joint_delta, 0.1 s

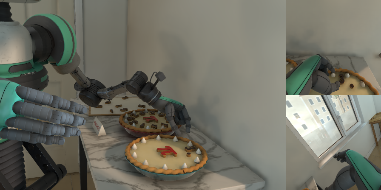R joints -10 43 41 134 -96 61 -124, 421 -285 326, 35 85 -39, 93 -35 7, 96, tips 15 -12 123, 21 106 124, 4 106 125, -13 107 122, -28 104 102. L joints 11 39 -16 124 5 -82 100, 514 254 102, 49 -32 -81, -54 -84 1, 15, tips 15 -26 125, 15 -69 125, 7 -44 74, -10 -41 66, -21 -40 59. Torso joints 307. Base. Camera 704 -653 473, -34 90 -27, 93 36 3

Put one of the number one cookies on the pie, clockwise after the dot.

R499499500501499500499500 L325592651573578587508497t501495499i501504499m500500499r500500499l501500499 B500500500
